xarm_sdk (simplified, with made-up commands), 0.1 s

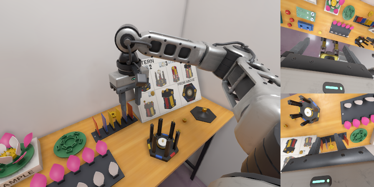R 401 -252 207, 0 0 -100, 5 100 0, 45. L 400 140 469, 0 0 -100, 0 -100 0, 110. Base. Camera 109 -56 483, 65 -52 -55, -63 -78 0
right.set_servo_cartesian([401.1, -252.3, 207.0, 179.7, 0.1, 177.2])
right.set_gripper_position(350)
left.set_servo_cartesian([400.1, 140.2, 469.4, 179.9, 0.0, 0.0])
left.set_gripper_position(850)
base.move(0.0, 0.0, 0.0)

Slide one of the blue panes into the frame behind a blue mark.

right.set_servo_cartesian([420.2, -242.2, 198.0, 179.7, 0.1, 177.3])
right.set_gripper_position(148)
base.move(-0.1, 0.0, 0.0)
